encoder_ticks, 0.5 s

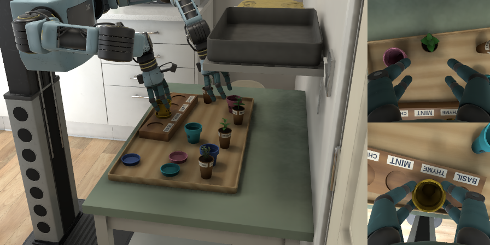R joints 91 16 -108 117 -115 75 8, 378 14 84, 29 4 -96, 15 -99 0, 41, tips 19 -28 131, 19 29 130, -19 29 130, -19 -29 131. L joints 102 21 -116 87 -97 57 -26, 576 60 119, 36 -5 -93, -13 -99 1, 64, tips 19 40 131, 19 -40 131, -19 -40 131, -19 40 131. Torso joints 679. Base. Camera 767 -1352 712, -20 87 -45, 98 22 -2
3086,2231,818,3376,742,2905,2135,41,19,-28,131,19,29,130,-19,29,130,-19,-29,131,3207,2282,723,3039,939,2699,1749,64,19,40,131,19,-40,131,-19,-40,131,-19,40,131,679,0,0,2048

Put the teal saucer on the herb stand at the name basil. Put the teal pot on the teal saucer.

3083,2230,814,3375,738,2904,2137,61,19,-41,131,19,42,131,-19,41,130,-19,-41,131,3208,2283,723,3039,939,2700,1750,62,19,39,131,19,-39,131,-19,-39,131,-19,39,131,679,0,0,2048
